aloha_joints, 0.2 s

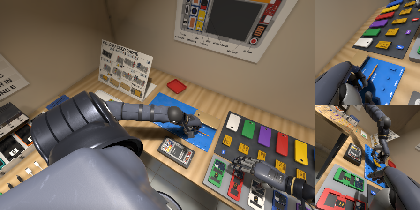R joints 26 25 -35 85 84 -76 -73, 460 -65 89, -4 26 -97, -13 96 26, 96, tips 15 -12 123, 21 106 124, 4 106 125, -13 107 122, -28 104 102. L joints 7 48 -37 111 25 -48 35, 460 216 53, 2 -11 -99, -97 23 -5, 4, tips 18 -32 106, 18 -61 108, 7 -43 74, -10 -40 66, -22 -39 59. Torso joints 814. Base. Head 51 51. Camera 97 60 715, 39 49 -78, 78 -62 0
[0.115, 0.835, -0.638, 1.932, 0.433, -0.834, 0.619, 0.05, 0.018, -0.032, 0.106, 0.018, -0.061, 0.108, 0.007, -0.043, 0.074, -0.010, -0.040, 0.066, -0.022, -0.039, 0.059, 0.456, 0.437, -0.614, 1.488, 1.458, -1.327, -1.274, 1.00, 0.015, -0.012, 0.123, 0.021, 0.106, 0.124, 0.004, 0.106, 0.125, -0.013, 0.107, 0.122, -0.028, 0.104, 0.102, 0.814, 0.000, 0.000, 0.000, 0.898, 0.891]

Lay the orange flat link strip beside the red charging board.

[0.117, 0.717, -0.599, 1.915, 0.262, -0.968, 0.743, 0.05, 0.018, -0.032, 0.106, 0.018, -0.061, 0.108, 0.007, -0.043, 0.073, -0.010, -0.040, 0.066, -0.021, -0.039, 0.059, 0.456, 0.437, -0.614, 1.488, 1.458, -1.326, -1.274, 1.00, 0.015, -0.012, 0.123, 0.021, 0.106, 0.124, 0.004, 0.106, 0.125, -0.013, 0.107, 0.122, -0.028, 0.104, 0.102, 0.814, 0.000, 0.000, 0.000, 0.896, 0.891]
